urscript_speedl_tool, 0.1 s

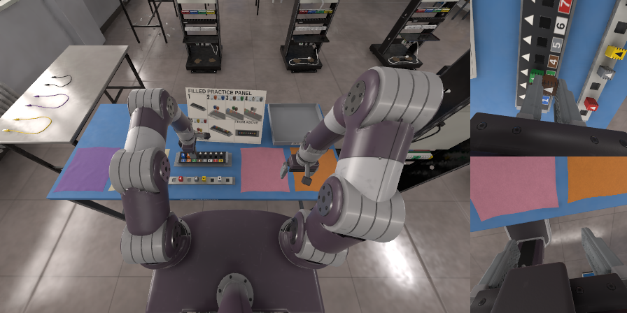R 246 651 307, 0 100 -1, 100 0 0, 94. L -214 758 475, 0 100 0, -1 0 -100, 21. Base. Camera 852, 0 85 52, 100 0 0

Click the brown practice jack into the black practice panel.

speedl(in_tool([0.000, 0.000, 0.000, 0.00, 0.00, 0.00]), a=5) # right
rq_move(0) # right
speedl(in_tool([0.051, -0.054, 0.048, 0.00, 0.00, 0.00]), a=5) # left
rq_move(255) # left
set_base([0.000, 0.000, 0.00])
